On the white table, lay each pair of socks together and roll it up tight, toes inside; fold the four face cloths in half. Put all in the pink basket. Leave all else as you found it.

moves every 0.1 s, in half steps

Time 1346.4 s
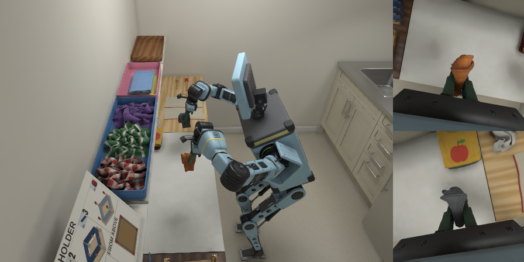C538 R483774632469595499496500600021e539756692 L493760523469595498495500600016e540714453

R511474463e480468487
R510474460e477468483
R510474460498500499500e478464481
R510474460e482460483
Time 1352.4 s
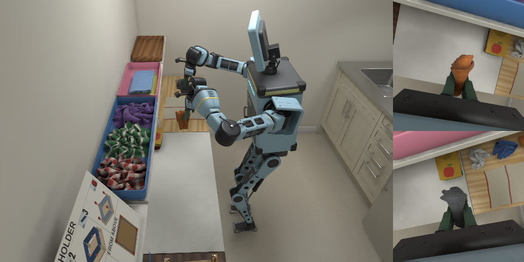C538 R480726660469595498496500600021e528712719 L484726572469595499495500600016e536701507

B506461500
B506461500
B505460500
B505461500
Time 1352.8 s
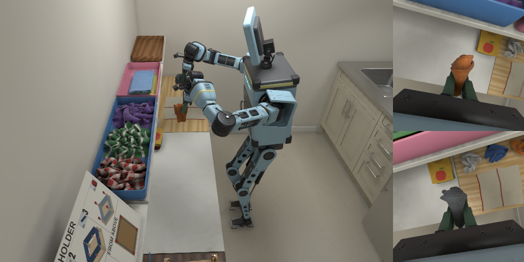C538 R476726677470595498496500600021e525712736 L481726589469595499495500600016e533701524

B505462500
B505463501
B505464501
B505465500
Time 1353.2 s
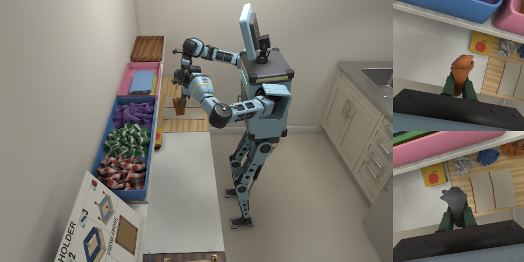C538 R473726693469595498495500600021e522712752 L478726604469595498495500600016e530701540

B504467500
B504469500
B504471500
B504473500
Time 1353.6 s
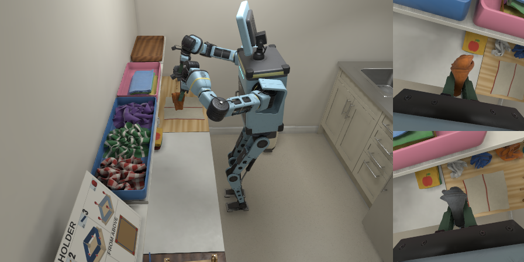C538 R471726706469595498495500600021e519712766 L475726618469595498495500600016e528701554

B503476500
B503478500
B503481500
B502483500
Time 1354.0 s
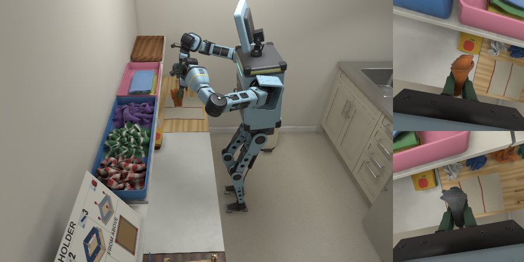C538 R469726716469595498495500600021e518712776 L474726627469595498495500600016e526701563

B502486500
B502489500
B501493500
B500496500
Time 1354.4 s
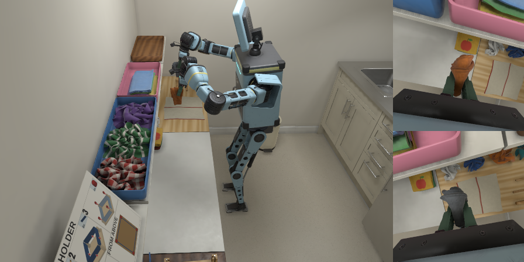C538 R468726720470595498495500600021e517712781 L473726631469595498495500600016e525701568

hold
hold
hold
hold
hold
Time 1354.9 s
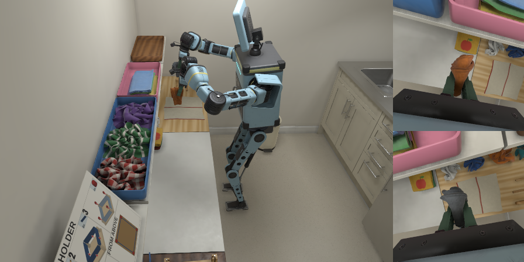C538 R468726720469595498495500600021e517712781 L473726631469595498495500600016e525701568

hold
hold
R499488497499500502500 L498490499499500502500
R497476496500500504500e500476500 L497478501500500504500
R497464494501500507500e503460504 L496464503501500507500e504472500
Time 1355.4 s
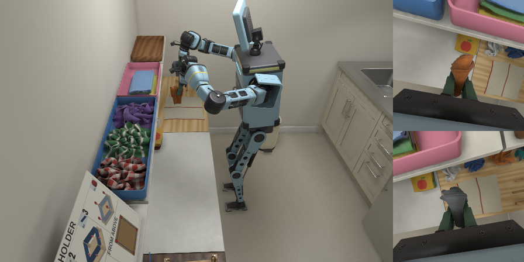C538 R468724719468595498495500600021e517710781 L472724631467595498495500600016e525700569

R497458494500500509500e503454504 L495458502501500507500e507458499
R497454494500500509500e505452503 L494454499500500509500e506462501
R495454493500500509500e506452501 L495454502500500509500e504472505
R493452492500500509500e507452499 L492454502500500509500
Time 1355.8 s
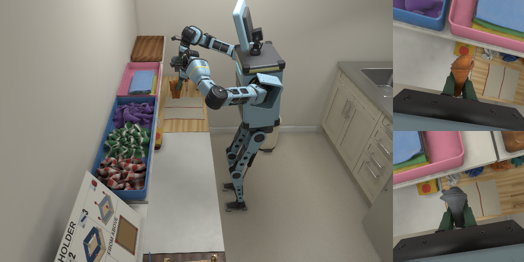C538 R467714718462592498495500600021e518700781 L471714631461592498495500600016e526692569

R490456493500500509500e508454498 L490458502500500509500
R487458491498500508500e507456495 L487460500500500509500
R483460489498500508500e501466489 L483460502498500508500
R476466489499500506500 L476466503499500506500
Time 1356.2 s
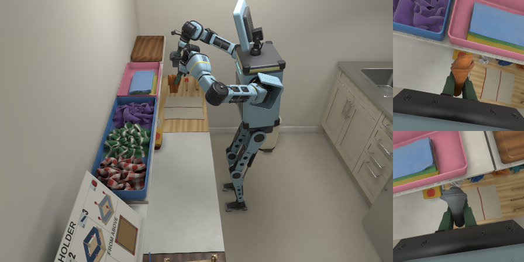C538 R464705716456590498496500600021e519691780 L469705632456590498495500600016e526688571

R470470488500500504500 L469470504500500504500
R464470487502500505500 L464470503500500504500
R462474486501500507500 L463472505499500506500
R462476486499500506500 L461476504501498507500
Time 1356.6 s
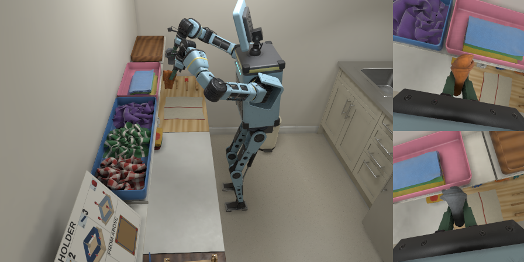C538 R457699713453588498496500600021e516688774 L461699632453588498496500600016e524685575

R461476488 L461476504
R461482488500500504497 L461482504500500504500
R459490487501500503496 L459488505
R458498489 L457494504
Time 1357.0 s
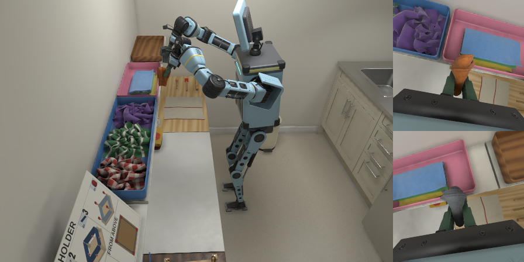C538 R449695710451587498496500600019e514685767 L453695633451587498495500600016e522683581

R456502488 L457498504498500499500
R456506490501500498500 L457504504
R456508488 L457506504498500499500
R456508488503500499500 L457508504498500499500
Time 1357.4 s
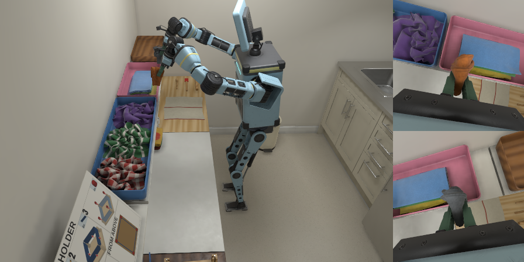C538 R439696708452588499496499600019e512685759 L443695634452588497495501600016e520683589

R456508488503500499500 L457508504498500499500
R456508488501500498500 L457508504498500499500
R455508487501500498500 L454506505498500499500
R454506489 L454506505498500499500
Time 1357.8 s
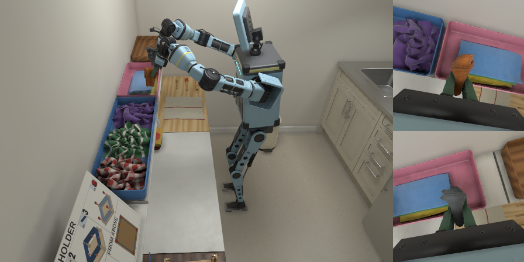C538 R430697705454589500495498600019e510684748 L434697635454588496496502600016e517682599

R456506490503500499500 L459504505498498499500
R466506491 L467504503
R477504492 L477502501498500499500
hold
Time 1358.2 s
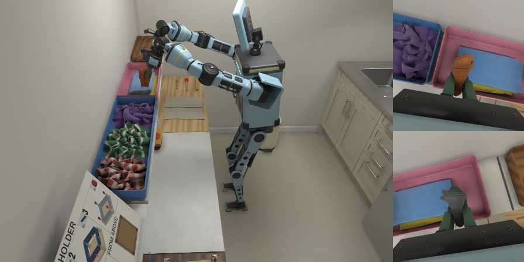C538 R422699703455589501495497600019e510682735 L427699636455589495495503600016e517681611

hold
L500500500
hold
hold
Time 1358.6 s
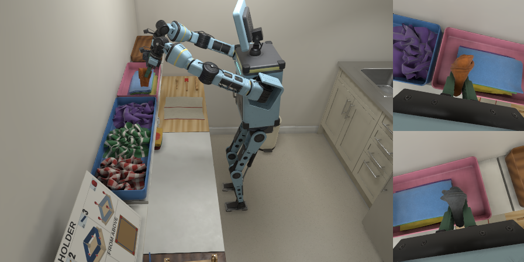C538 R422698703454589501495496600019e510682734 L426698636455589495496503600016e517681612

hold
R500500500
hold
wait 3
R500506500501500498500 L499506497
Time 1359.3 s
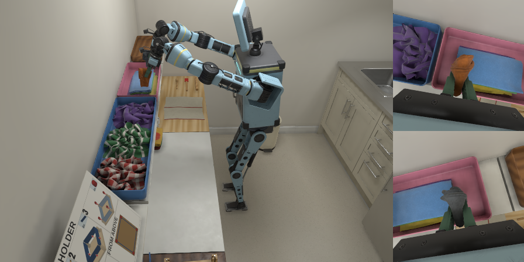C538 R422699703454589501495496600019e510682734 L426698636455589495495503600016e517681612

R500512500 L500512496
R497518501502500496500 L499520493498498499500
R497522501 L498524492497500496500
R500524500502500496500 L498526495497500496500
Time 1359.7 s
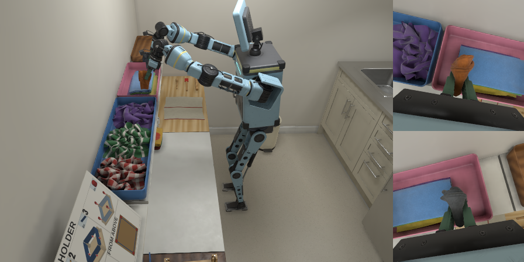C538 R421702703456590502495496600019e509683734 L426702634456590494495505600016e516683610

R498526504 L498526495
R499524502502500496500 L499526493499500497500
R500524500 L499526488497500496500
R499524497502500496500 L500524491497500496500
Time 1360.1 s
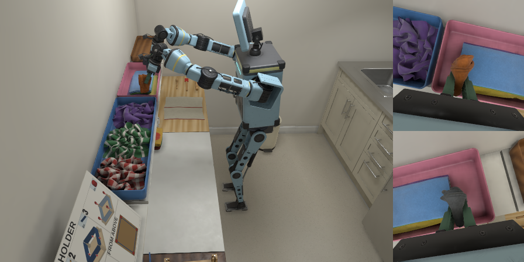C538 R421707703458591503495494600019e508686735 L426708633458590493495506600016e515686608

R499524502502500496500 L499524493
R499520502 L498520495499498497500
R499514502 L498514495
hold
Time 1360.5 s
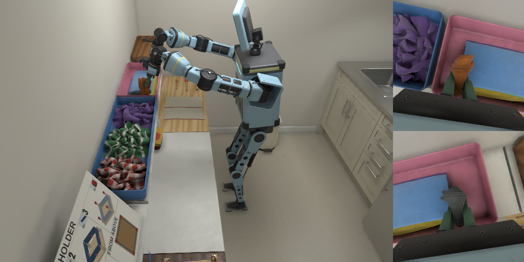C538 R421712703459591504495494600019e508689735 L425712631460591491495507600016e514688607

hold
hold
hold
R500502500501500498500
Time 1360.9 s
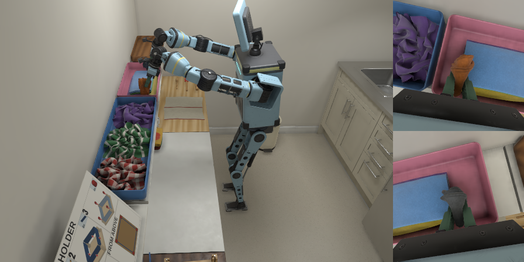C538 R421712703459591504495494600019e508689735 L426712631460591491495507600016e514688607

R499504502503500499500 L500504500
R498506504 L499506497498500499500
R499510506503500499500 L500506496
R501510507 L499506497
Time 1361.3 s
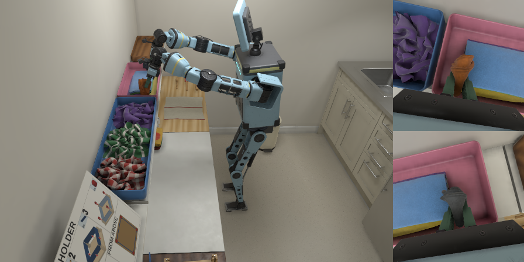C538 R421714704460591506495492600019e508689735 L425713631460591491495508600016e514689607

R499510506503500499500 L500506496499500497500
R499510506503500499500 L500506496
R500510504503500499500 L500506496
R499510506503500499500 L500506496498500499500
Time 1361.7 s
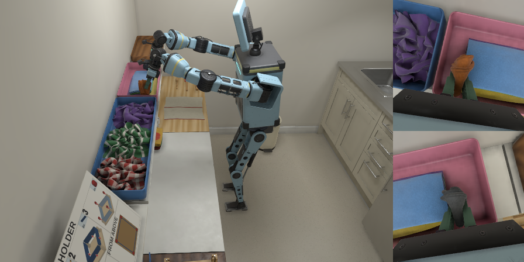C538 R421716706460592507495490599019e507690736 L425715630461592491495508600016e514690607

R499510506503500499500 L500506496
R499510506503500499500 L499506497
R499510506 L500508496499500497500
R499510506503500499500 L500506496
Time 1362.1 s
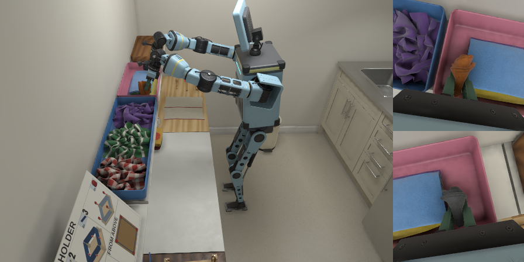C538 R420718707461592509495488599019e507692736 L425716629462592490495509599016e514690607

R501510507 L499506497
R501510507504500497500 L500506496498500499500
R499510506 L500506496
R500510504503500499500 L500506496499500497500
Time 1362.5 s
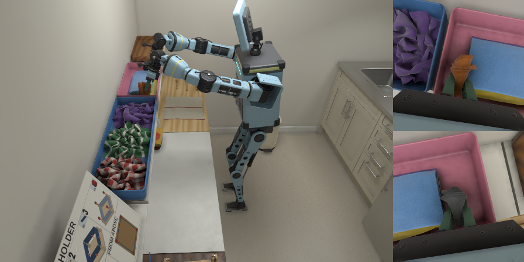C538 R420720708462592511495486599019e507692736 L425718628463592489496510599016e514691607

R501510507 L500506496
R500508509503500499500 L499506497
R498508508503500499500 L499506497498498499500
R499510506503500499500 L500508496
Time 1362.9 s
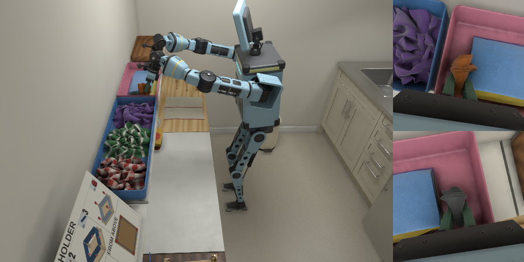C538 R420722710462592512495485599019e507694737 L425719628464593489495510599016e514691607

R501510507503500499500 L500508496498500499500
R500508509504500497500 L500506496
R500508509 L500506496498500499500
R501508507503502499500 L501506494
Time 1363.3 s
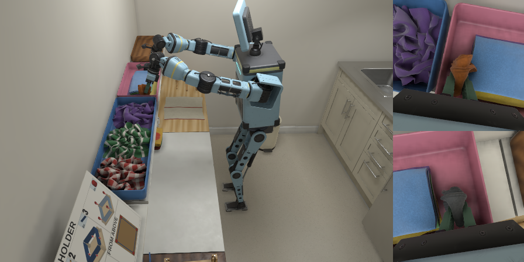C538 R420724712464592514495483598019e506694738 L425720626465593488495512599016e514692607

R500508509503502499500 L500506496498500499500
R500508509503500499500 L500506496498500499500
R500508509503500499500 L500506496498500499500
R499508511503500499500 L500506496498500499500
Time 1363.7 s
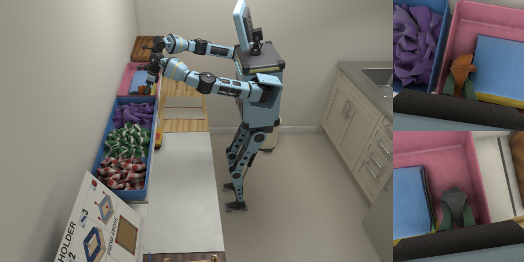C538 R420726714464592516495481598019e506695739 L425722625466593487496513599016e513693606

R499506511503500499500 L500506496498500499500
R500506509503500499500 L500506496
R501506507503500499500 L500504496498500499500
R501506507503500499500 L499504497
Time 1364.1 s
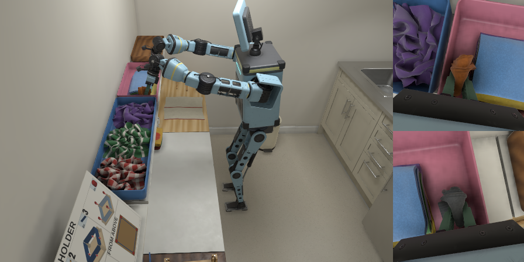C538 R420727715465592518495479598019e506696740 L425723624466593485496514599016e513693606

L500502500
hold
hold
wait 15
R500500500500500500513 L499502502500500500511
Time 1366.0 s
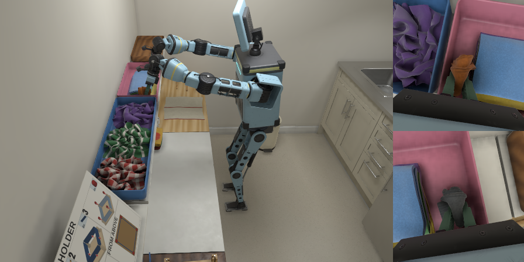C538 R420727716465592518495479598019e506696740 L425723624466593485496514599016e513693606

L500502504
R499502497498500499515 L500504504500498500515
L501502503
hold
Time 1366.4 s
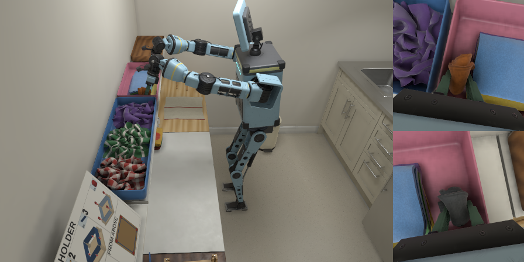C538 R420728715465592518495479598038e506696739 L425724625466593485495514599032e513694606

L500500500
hold
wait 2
R500498500500502500507 L501496503501500498506
R502496501500502500520 L501490507501502498518
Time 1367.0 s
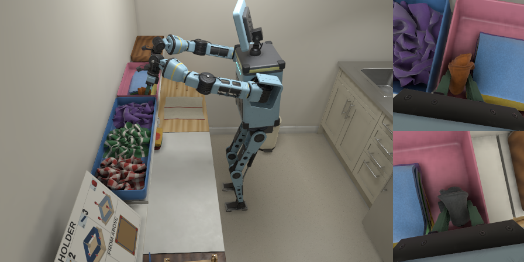C538 R420728715465592518495479598038e506696739 L425724625466593485495514599032e513693607

R503494499 L503484511
R503492499502500501512 L502484513499500502506
R504490497 L502488510
R502492496 L502494505
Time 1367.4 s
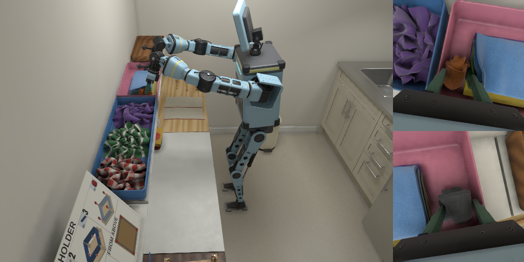C538 R420726715465592519496479598064e506696739 L426720628466593485496514599056e513692609

hold
hold
L500500500
hold
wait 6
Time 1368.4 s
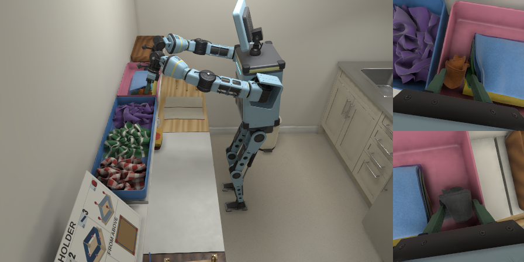C538 R420725715465592519496479598064e506695739 L426720628466593485495514599056e514691609

L501500498500500500497
hold
L500500496501500498497
L500498496
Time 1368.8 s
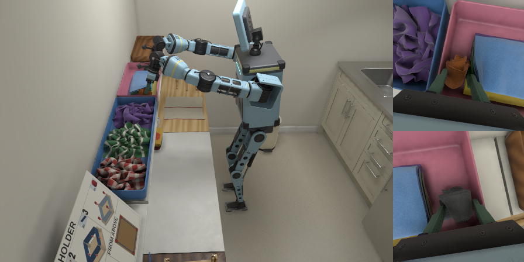C538 R420725715465592519496479598064e506695739 L426720627467593486496513599050e514691609

L501498494500500500497
L501498494
L499500493498500499497
hold
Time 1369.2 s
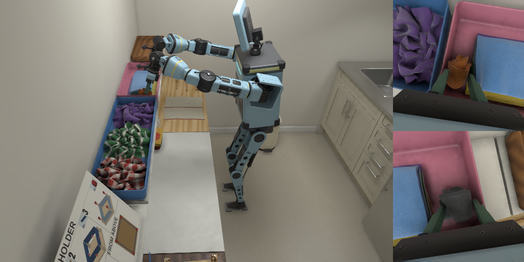C538 R420725715465592519496479598064e506695739 L426720626467593485496514599044e514691609

L500500500500500500497
hold
L501500498500500500497
hold
